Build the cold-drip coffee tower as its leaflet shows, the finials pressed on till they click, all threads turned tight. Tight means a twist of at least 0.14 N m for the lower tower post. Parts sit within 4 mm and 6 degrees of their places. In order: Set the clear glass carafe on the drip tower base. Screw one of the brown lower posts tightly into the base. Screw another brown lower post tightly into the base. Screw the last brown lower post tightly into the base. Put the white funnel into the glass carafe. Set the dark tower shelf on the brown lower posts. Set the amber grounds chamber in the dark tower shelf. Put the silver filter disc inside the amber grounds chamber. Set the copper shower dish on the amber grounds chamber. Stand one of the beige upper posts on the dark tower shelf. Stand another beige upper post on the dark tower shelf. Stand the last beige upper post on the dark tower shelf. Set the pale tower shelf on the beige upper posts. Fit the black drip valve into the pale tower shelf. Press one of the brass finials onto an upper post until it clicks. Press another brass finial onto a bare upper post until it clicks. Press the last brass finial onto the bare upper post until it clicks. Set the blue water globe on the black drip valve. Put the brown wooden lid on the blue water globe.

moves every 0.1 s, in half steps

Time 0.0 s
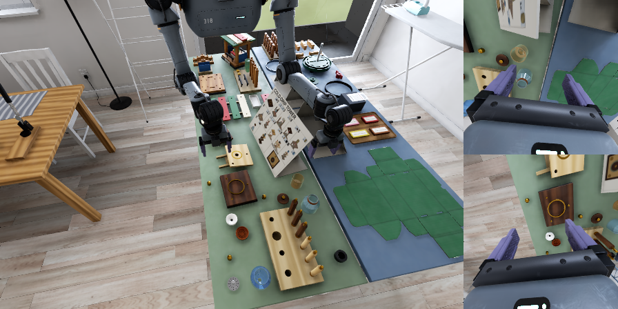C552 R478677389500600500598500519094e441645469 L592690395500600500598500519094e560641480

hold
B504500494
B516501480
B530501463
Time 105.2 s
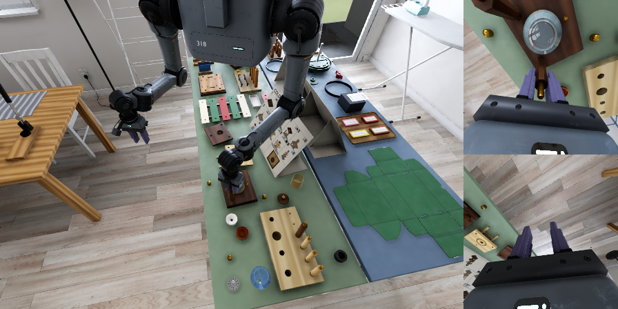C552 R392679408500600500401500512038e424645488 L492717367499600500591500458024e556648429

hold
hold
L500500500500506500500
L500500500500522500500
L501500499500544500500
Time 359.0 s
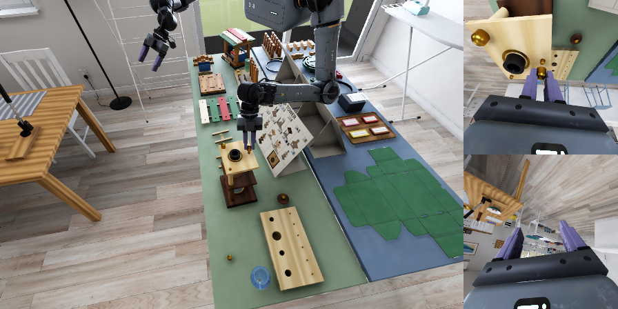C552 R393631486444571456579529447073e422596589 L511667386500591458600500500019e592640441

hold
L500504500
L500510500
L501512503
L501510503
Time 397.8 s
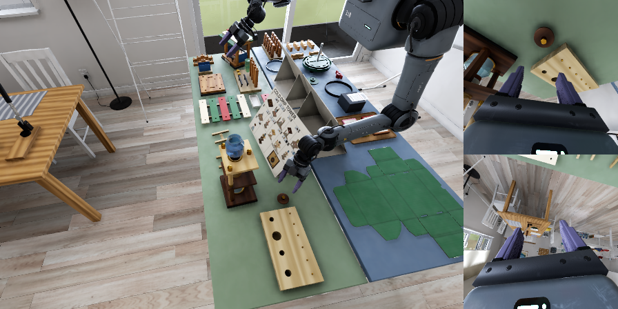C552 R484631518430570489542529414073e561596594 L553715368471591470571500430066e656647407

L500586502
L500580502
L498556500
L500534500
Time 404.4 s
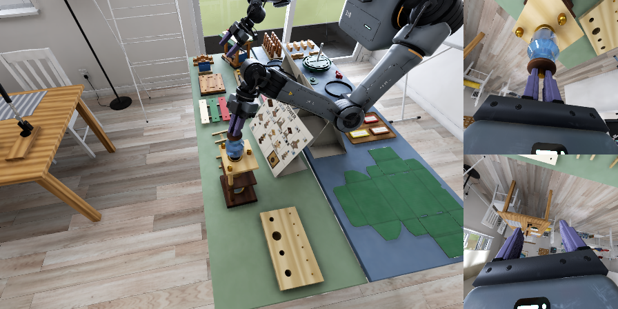C552 R484631518430571489542529414073e561596594 L496642382470590469571500430014e594630391

L502510500
L500510500
L500510498
L500510500
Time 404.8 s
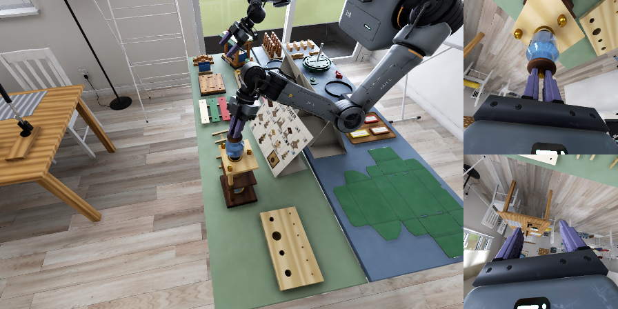C552 R484631518430571489542529414073e561596594 L496644382470590469571500430014e595631391

L500510500
L500512500
L500510500
L500506500
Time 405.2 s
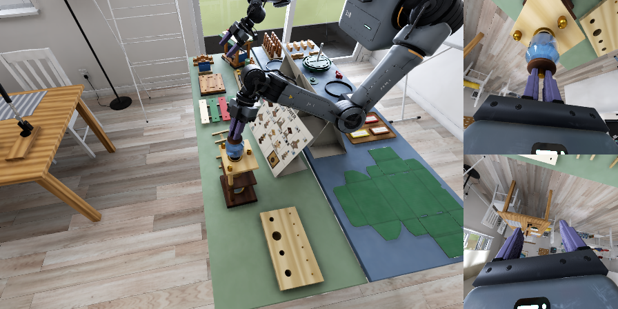C552 R484631518430571489542529414073e561596594 L496646382470590469571499430014e595631391

hold
hold
L500500500
hold
hold
hold
L500500500500500500514
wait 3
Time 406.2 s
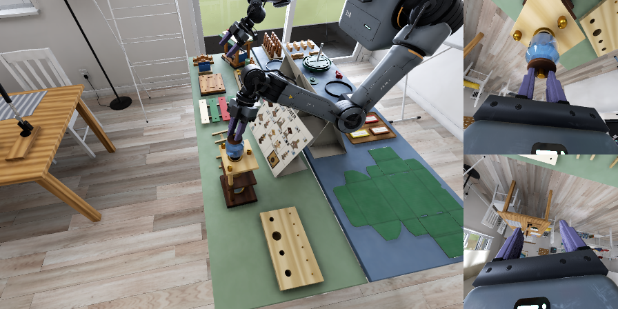C552 R484631518430571489542529414073e561596594 L496646382470590469571499430028e595631391

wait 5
L502498500
hold
L500500500
hold
L500498500
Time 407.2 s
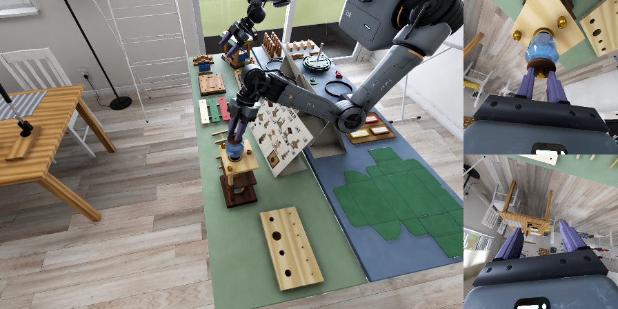C552 R484631518430571489542529414073e561596594 L496646382470590469571499430028e596631391

L500490500
L498478502
L491468508
L481466518
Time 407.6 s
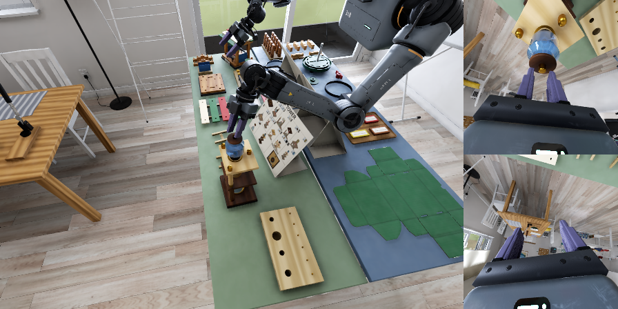C552 R484631518430571489542529414073e561596594 L496642383470590469571499430028e593630391

L466478535
L452492553
L438498566
L429500574
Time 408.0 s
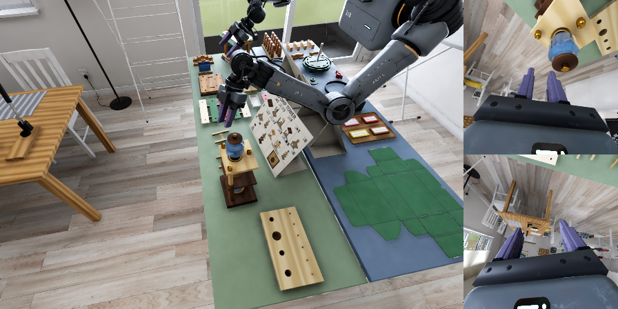C552 R484631518430571490542529414073e561596594 L485639394471590469571499430028e584624396

L435500569
L449500558
L465500540
L479500525
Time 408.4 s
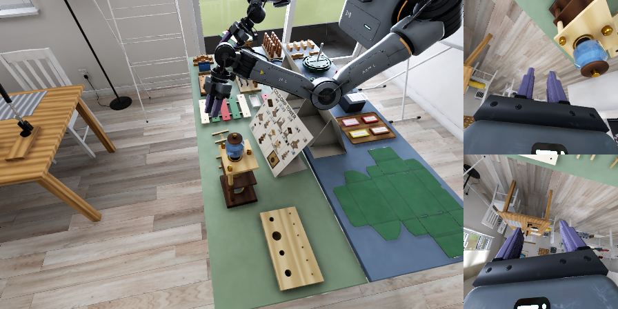C552 R484631518430570490542529414073e561596594 L473639406470590469571499430028e574616405

L490500510
hold
hold
hold
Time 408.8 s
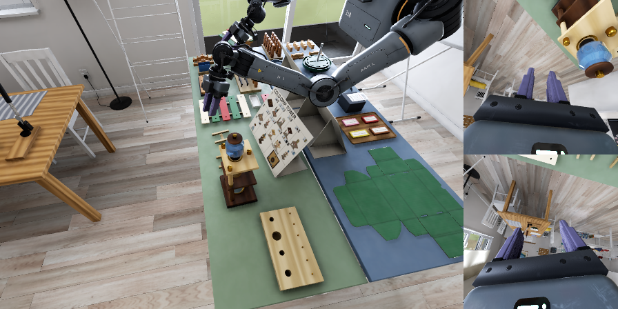C552 R484631518430571489542529414073e561596594 L472639408470590469571499430028e573615406

hold
hold
hold
hold
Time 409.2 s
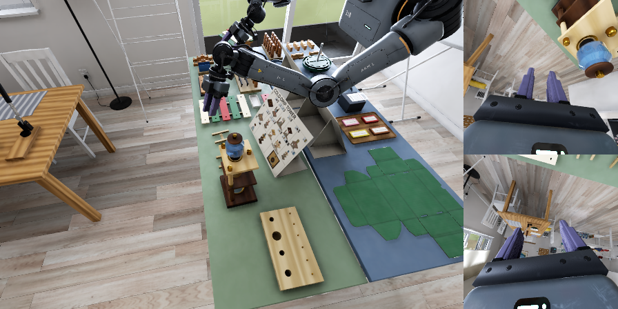C552 R484631518430571489542529414073e561596594 L472639408470590469571499430028e573615406

hold
hold
hold
hold
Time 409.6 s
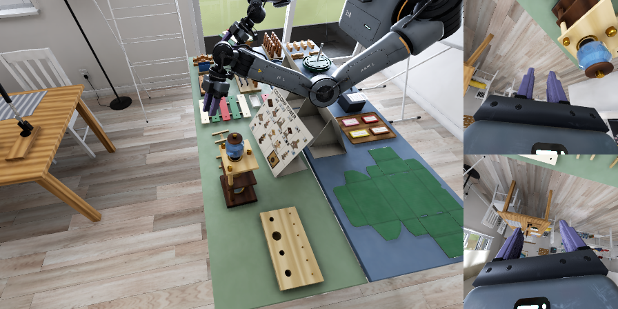C552 R484631518430571489542529414073e561596594 L472639408470590469571499430028e573615406

done
